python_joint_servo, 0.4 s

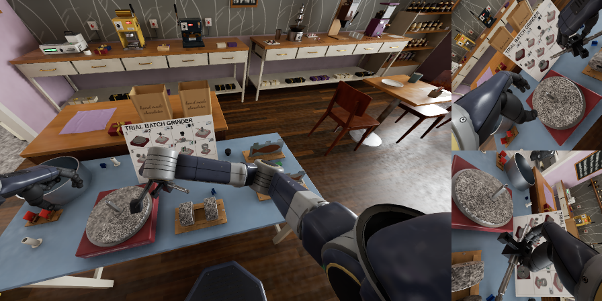R joints -8 60 -63 92 27 -87 19, 449 144 223, 25 -18 -95, 58 82 0, 26, tips 14 24 124, 23 66 125, 6 66 125, -10 43 56, -22 42 50. L joints 93 70 -62 109 85 -85 -11, 402 384 292, 0 0 -100, -94 34 0, 51, tips 15 -14 125, 24 -80 125, 6 -81 125, -10 -40 66, -22 -39 60. Torso joints 630. Base. Camera 111 -15 691, 67 -15 -73, -21 -98 0
right.servo_j([-0.139, 1.055, -1.106, 1.601, 0.466, -1.524, 0.329])
right.gripper.move(0.026)
right.move_thumb(0.014, 0.024, 0.124)
right.move_index(0.023, 0.066, 0.125)
right.move_middle(0.006, 0.066, 0.125)
right.move_ring(-0.010, 0.043, 0.056)
right.move_little(-0.022, 0.042, 0.050)
left.servo_j([1.619, 1.230, -1.088, 1.898, 1.491, -1.485, -0.186])
left.gripper.move(0.051)
left.move_thumb(0.015, -0.014, 0.125)
left.move_index(0.024, -0.080, 0.125)
left.move_middle(0.006, -0.081, 0.125)
left.move_ring(-0.010, -0.040, 0.066)
left.move_little(-0.022, -0.039, 0.060)
torso.move(0.630)
base.move(0.000, 0.000, 0.000)

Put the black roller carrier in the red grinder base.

right.servo_j([-0.347, 1.203, -1.040, 1.344, 0.633, -1.383, 0.127])
right.gripper.move(0.012)
right.move_thumb(0.016, 0.047, 0.117)
right.move_index(0.022, 0.054, 0.121)
right.move_middle(0.006, 0.055, 0.120)
right.move_ring(-0.010, 0.043, 0.055)
left.servo_j([1.619, 1.230, -1.088, 1.899, 1.492, -1.485, -0.185])
left.move_ring(-0.011, -0.040, 0.066)
left.move_little(-0.021, -0.038, 0.060)
